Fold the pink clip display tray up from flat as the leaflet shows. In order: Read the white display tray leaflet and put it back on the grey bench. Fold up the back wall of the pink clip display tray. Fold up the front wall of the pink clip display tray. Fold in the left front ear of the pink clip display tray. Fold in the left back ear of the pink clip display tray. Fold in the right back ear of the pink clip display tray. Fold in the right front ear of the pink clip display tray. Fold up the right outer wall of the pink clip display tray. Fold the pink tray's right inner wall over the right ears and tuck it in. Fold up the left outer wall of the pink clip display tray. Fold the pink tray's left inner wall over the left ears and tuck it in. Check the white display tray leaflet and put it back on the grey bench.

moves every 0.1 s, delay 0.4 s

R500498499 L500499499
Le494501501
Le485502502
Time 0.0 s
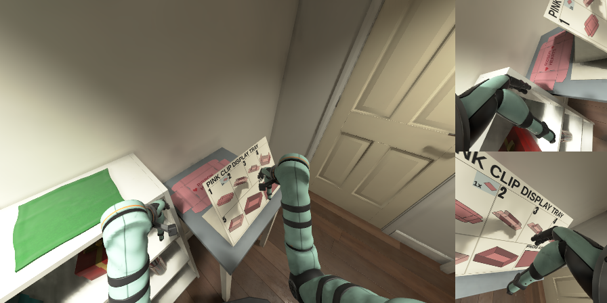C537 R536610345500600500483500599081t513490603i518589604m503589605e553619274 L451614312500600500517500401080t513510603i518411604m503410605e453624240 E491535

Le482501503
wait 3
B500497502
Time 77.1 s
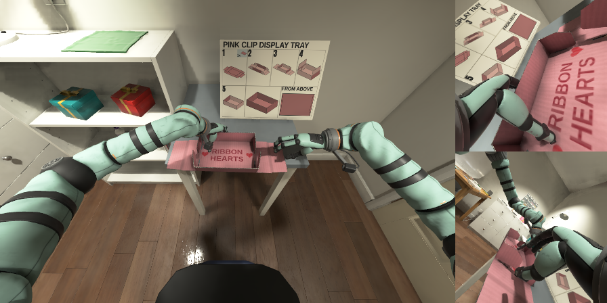C552 R547591323441580507420440509042t513512605i518566605m503567605e621580255 L491609350504600504436506423080t513511603i517419606m503410605e412571291 E500539

R500531499
R498528499 Lt500495501
R493519500
R487509500 Lt500494501
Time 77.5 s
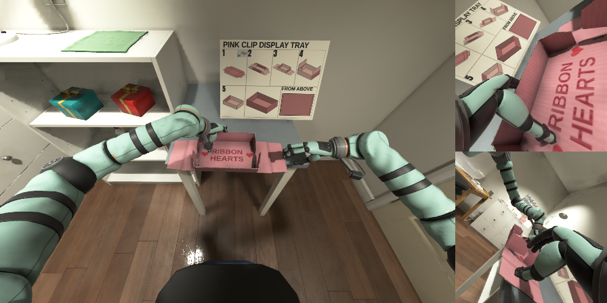C552 R553602322439579507421439509042t513512605i518566605m503567605e621584251 L491609350504600504437506423080t513511603i518419606m503410605e412571291 E500539

R484501500 Li500503501
R485494500
R489485500 Li500503500
R493477500 Li500503500
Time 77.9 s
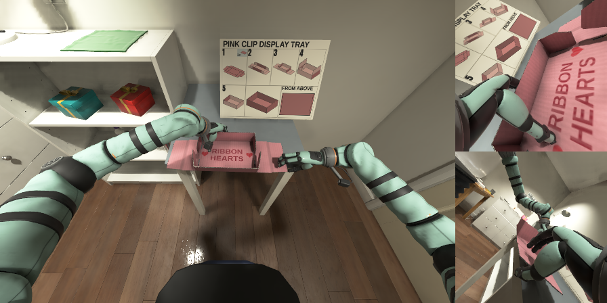C552 R550611322440579507421439509042t513512605i518566605m503567605e617588251 L491609350504600504437506423080t513512602i518420606m503410605e412571290 E500539

R492471501t500501500 Li500502500
R489468503
R485469504
R481471504t499502500
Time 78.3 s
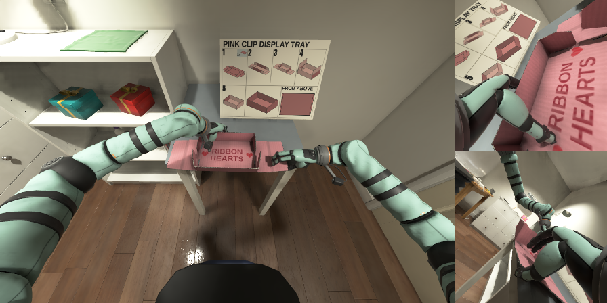C552 R545605322440580507421440509043t513511605i518566605m503567605e618587253 L491609350504600504437506423080t513512602i517420606m503410605e412571290 E500539

R478474505
R475477506
R475483505t499502500
R477487505500500500500
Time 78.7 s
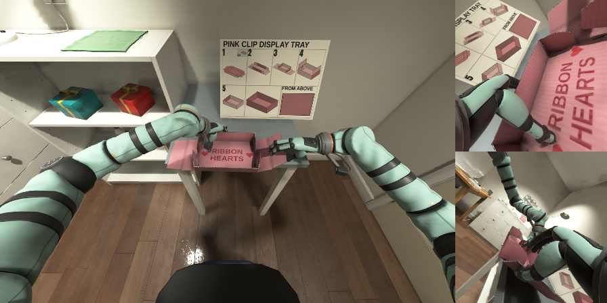C552 R539592324440580507421440509043t513511605i518566605m503567605e618582258 L491609350504600504437506423080t513512602i517420606m503410605e412571291 E500539

R479491504
R482493503
R489496502 Li500502501
hold
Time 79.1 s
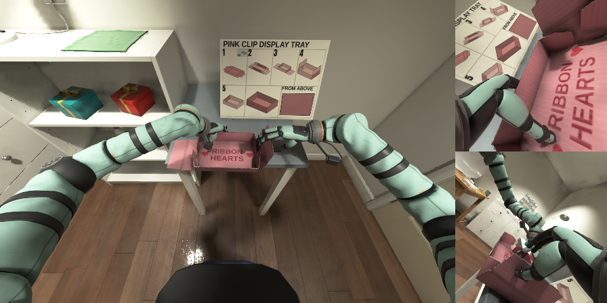C552 R529584326440580506421440509042t513512605i518566605m503567605e615580266 L491609350504600504437506423080t513511602i517420606m503410605e412571291 E500539

Lt499494501
Lt499494500
hold
hold
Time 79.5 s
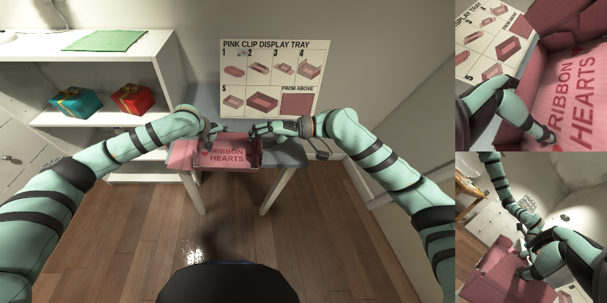C552 R524583327440580507421440509042t512512605i518566605m503567605e612579269 L491609350504600504437506423080t513512602i517419606m503410605e412571290 E500539

Lt499493502i501503500
Li501502500
Lt499492502
hold
R506500499500499500500t500500499
R519501497500497500500e507496493 Lt499493501
R532503497500496500500e512495488
R540506497500497500500t501500500 Lt499494501
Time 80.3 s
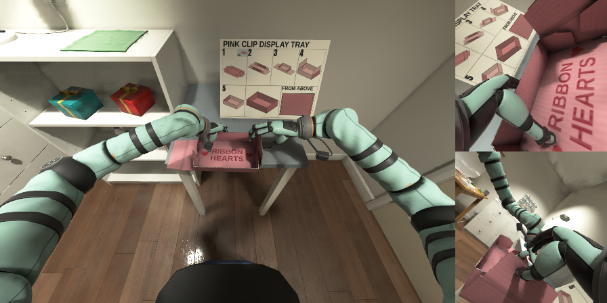C552 R524583327440580507421440509042t512512605i518566605m503567605e612579269 L491609350504600504437506423080t513512602i517420606m503410605e412571290 E500539

R543511497500498500500 Li500502501
R543516498
R540521499 Li500503501
R534524499e499512488
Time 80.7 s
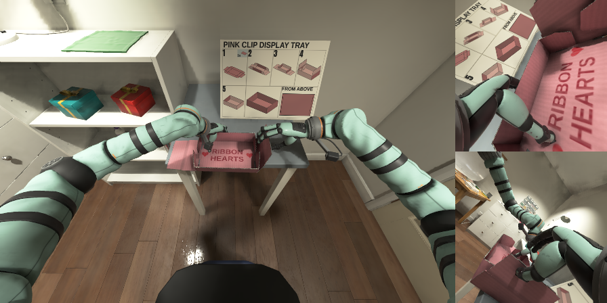C552 R535584326440580504421440505042t512512604i518566605m503567605e617578264 L491609350504600504437506423080t513511602i518419606m503410605e413571291 E500539

R526526499e496514492
R517526499e494513495 Lt498494501i501503500
R507521499e491514498
R498515500t500499500i500501500m500501500e490513500 Li501502500
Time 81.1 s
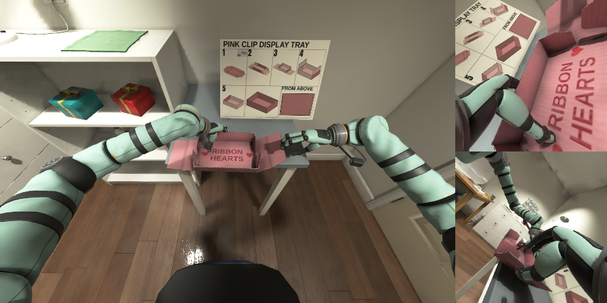C552 R553592325439579504421439504042t513512604i518566605m503567605e620581256 L491609350504600504437506423080t513512602i517418606m503410605e412571291 E500539

R488505500t500498500i500502500m500502500e492510503
R480495499t500499500i500501500m500501500
R476489497497504500500t500495500i500504500m500504500
R477487495492510501500t500499500i500501500m500500501
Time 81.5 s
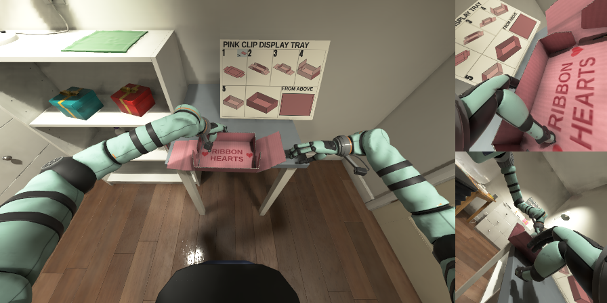C552 R559603325439579504421439504042t513512604i518566605m503567605e617587255 L491609350504600504437506423080t513511602i518420606m503410605e412571291 E500539

R480488493490513502500t500495500i500505500m500505500 Li500502501
R482490492490514502500t500500501i499500500m500501500
R482491493490515503500t500495501i500505500m500505500
R481492493490515505500t500499500i500499500m500501500
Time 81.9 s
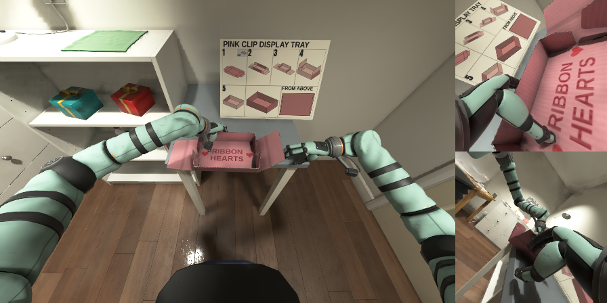C552 R551601324440580503421440511047t513510604i518569605m503569605e616588253 L491609350504600504437506423080t513511602i518420606m503410605e412571290 E500539

R481493492491514505500t500495500i500505500m500506500
R480494492491514505500t500499500i500501500m500501500 Lt498494500i500502500
R477495493492514507500t500496500i500506500m500503500
R476497493494514509500 Lt498494501
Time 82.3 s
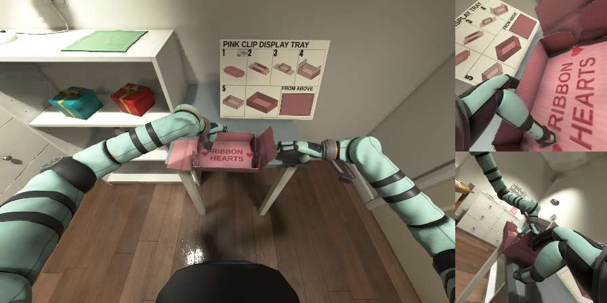C552 R543597321438578504429441537053t513506605i517572605m503572605e619588248 L491609350504600504437506423080t513512602i517419606m503410605e412571291 E500539

R476499493495513510500i501505500 Lt499493501i501501500
R475500493495512510500i501504500
R475501494496510508500 Lt499492502
R478501497497508505500 Li501502501
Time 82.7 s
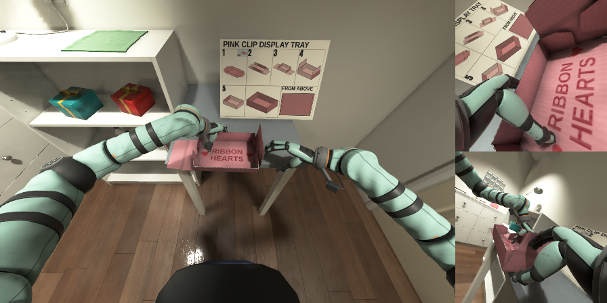C552 R534595318432573509445441559059t513503605i517575605m503575605e620588244 L491609350504600504437506423080t513512601i517420606m503410605e412571291 E500539

R484501504497506502500i500498500
R492501512497503499500
R496502515495502495500
R497503514493503492500i500499500
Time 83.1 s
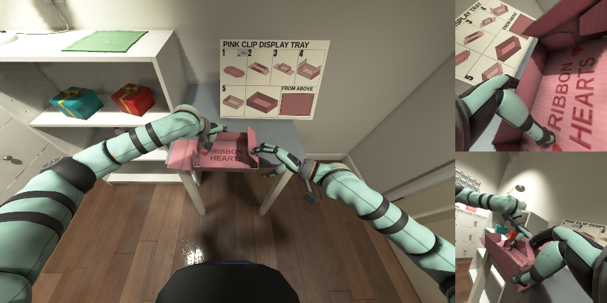C552 R523595316425564516464440571063t513502605i518579605m503576605e614597242 L491609350504600504437506423080t513511602i517420606m503410605e412571291 E500539

R497504510492504489500
R498506505491504486500m500501500 Li500502500
R499506501492501485500
R501504499495498485500t500499500i500501500m500501500 Lt498493501
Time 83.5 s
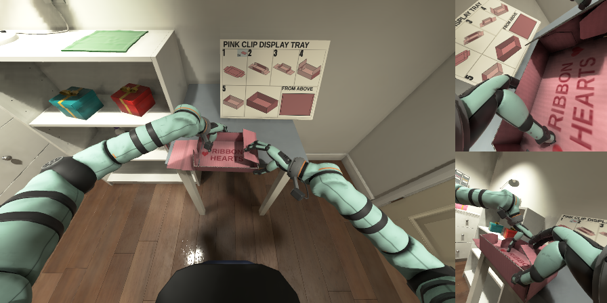C552 R520596320428567516466446577063t513502605i518577605m504577605e608600247 L491609350504600504437506423080t513512602i518419606m503410605e413571291 E500539

R503502497498493485500m499501500
R505501494501489486500 Lt498494501
R505500495503486489500
R504499498504484492500
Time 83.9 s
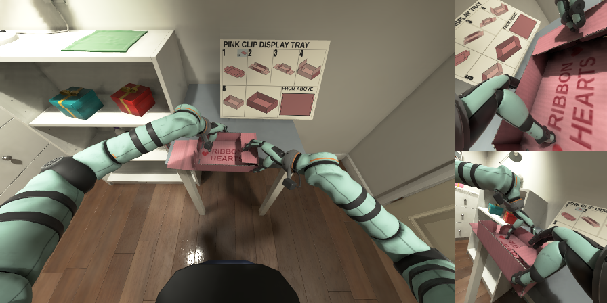C552 R520599322443582509459463583064t513502605i518577605m504578605e608596256 L491609350504600504437506423080t513511602i518420606m503410605e413571291 E500539

R504499502505484494500t500502500i500499500
R504499504505484495500t500508500i499495500m500497500
R502499507505484496500t501520499i499488500m500493500e498493510 Li500502501
R499500510506483497500t502535494i499477498m500486499 Lt498495500
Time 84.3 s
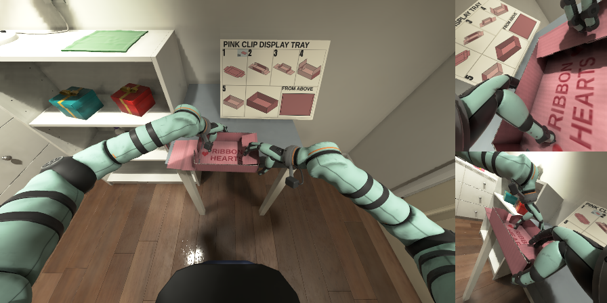C552 R522600320459591504439470573066t513501605i518578605m503581605e613587262 L491609350504600504437506423080t513511602i517420606m503410605e413571291 E500539

R497499512506483498500t502534491i500477496m500484498
R496498512506484499500t502525492i500482496m500486498 Lt498494501
R496498512506484499500t499488501i501509501m500499501 Lt498494501
R496500510506483498500t498484502i500515502m500503502 Lt499493501
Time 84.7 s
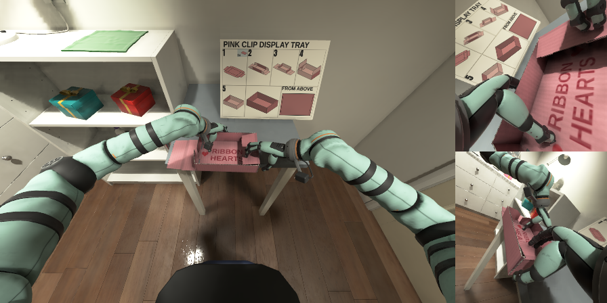C552 R524601323465594502421469553047t513513604i517570606m503577605e613583266 L491609350504600504437506423080t513511602i517420606m503410605e413571291 E500539

R497501509506483497500t496483501i500517502 Li501502500
R498500507506483497500t498493501i500506501 L499506498503501499500i502501500
R500500504504488498500t500501500i500499500
R500500502i500496500 Lt499493501
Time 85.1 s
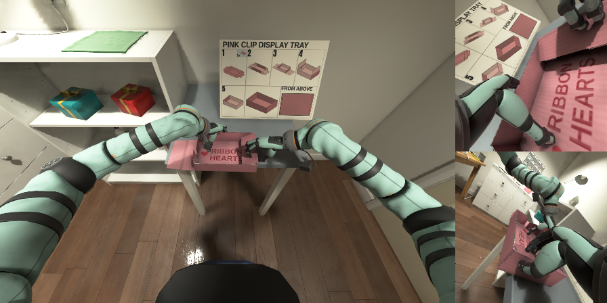C552 R523600327466594502410467527030t515520604i518559605m503564604e608582272 L491609351504600504437506423080t512512601i516419606m503410605e412572291 E500539

Lt499493502
Rt500502500
Lt499492502
Li501502501
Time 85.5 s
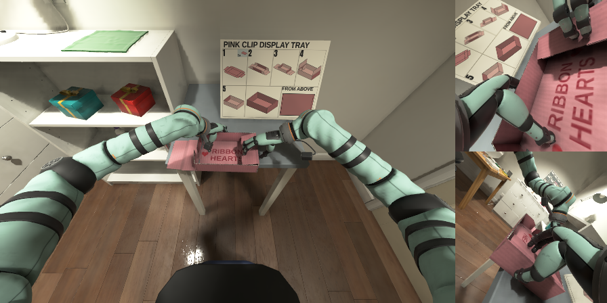C552 R523601330469595502405469505046t512509605i518569606m503567605e605581276 L491609350504600504437506423080t513511602i518419606m503410605e412571290 E500539

hold
Li500503501
hold
hold
Li501503500
hold
Lt499493501
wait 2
Rm500499501 Li501502501
Li501503501
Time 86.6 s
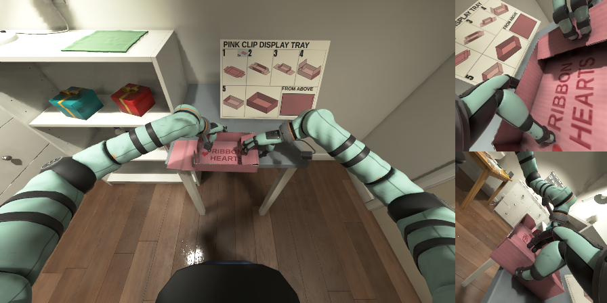C552 R523601330469595502405469506043t513512605i518567606m503567605e605581276 L491609350504600504437506423080t513511602i517419606m503410605e413571290 E500539

Rm500499500 Lt499494501
hold
L500506499
hold
Lt499494501
hold
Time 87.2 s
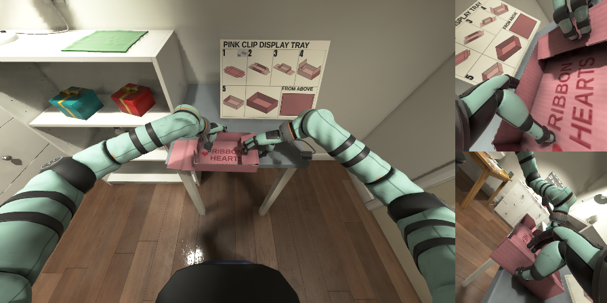C552 R523601330469595502405469506042t513512605i518567606m503567606e605581276 L491609350504600504437506423080t513511602i518420606m503410605e413571290 E500539

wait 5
Rm500499499
hold
R500499500500500499500t500502500i500497500
R499502501500500493500t500505499i500497499m500498500 Li500503501
R498505503499500486500t500507499i500495499
R498505504499500484500t500507499i500495499m500497500
R498505503499500483500i500496500m500497500 Lt500494500i501503500
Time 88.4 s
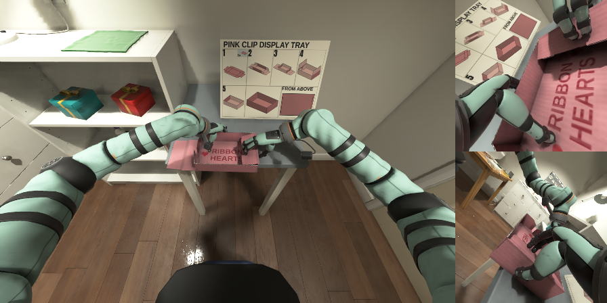C552 R523601330469595502405469506042t513512605i518567606m503567605e605581276 L491609350504600504437506423080t513511602i518420606m503410605e413571290 E500539

R499505501499500483500t500504500i500496500m500497500
R500505501499500483500t500503500i500496500m500497500 Lt500494501i501502500
R500504500499500483500t500503500m500497500
R500502500499500484500t500503500i500497500m500497500 Lt500493502
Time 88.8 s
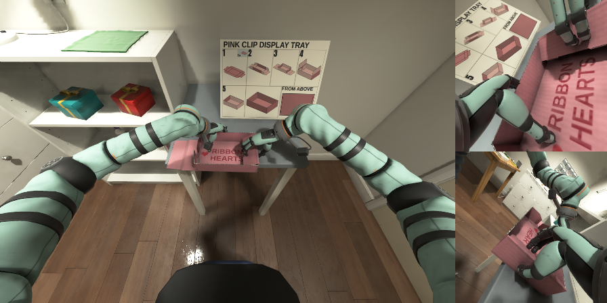C552 R523604331488599501401488506032t513519604i518562605m503564605e602574283 L491609350504600504437506423080t513511602i517419606m503410605e413571290 E500539

R500501500499500489500t500503500i500497500m500497500
Rt500503500i500497500 Li500502501
Rt500503500i500497500m500497500
Ri500497500
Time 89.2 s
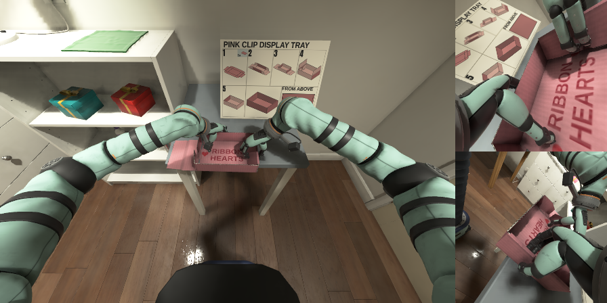C552 R524606331514599499401514506025t513522604i518559605m503561605e597567289 L491609350504600504437506423080t513512602i517420606m503410605e413571290 E500539

Rt500504499i499496499m500497500
Rt500506498i499495499m500497499
Rt500507498i500494499m500496499 Lt500494501i501502500
Rt501508498i500494499
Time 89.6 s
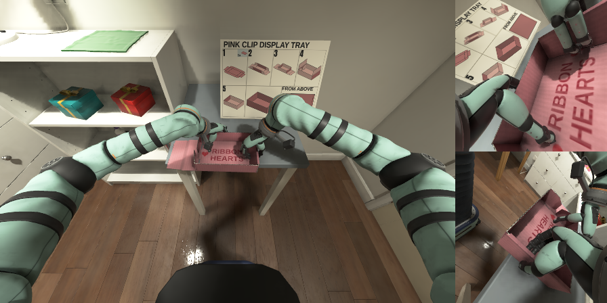C552 R524606331521598498402521506019t513525604i518556605m504558605e596566290 L491609350504600504437506423080t513511602i517419606m503410605e413571290 E500539

Rt501509498
Rt501510497i500493498m500496499
Rt501512497i500492498 Lt500495500
Rt501513496m500495499
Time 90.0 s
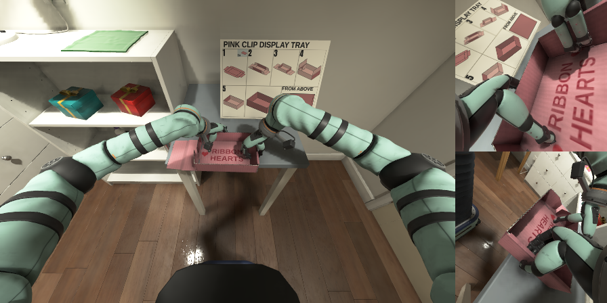C552 R524606331521598498402521506016t513526604i518554605m503556605e596566290 L491609350504600504437506423080t513511602i517420606m503410605e413571290 E500539

Rt501514495i499491497
Rt501516495i499490497m500494499
Rt502517494m500494498 Li501502501
Rt502518494i499489497 Lt500494502
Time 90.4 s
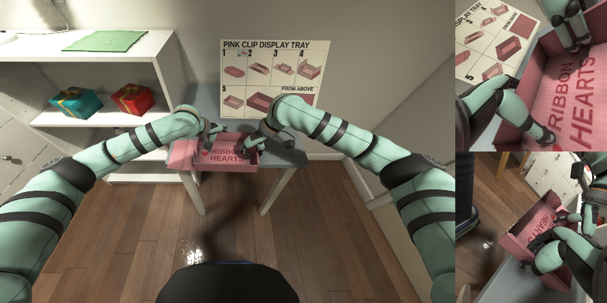C552 R524606331521598499402521506015t513526604i518553605m503555605e596566290 L491609350504600504437506423080t513511602i517420606m503410605e413571290 E500539

Rt502519493i499489496m500494498 Lt501493502
Rt502520493i500488496m500493498
Rt502521492i500488496 Lt501492502
Rt502522491i500488495 Lt501492502
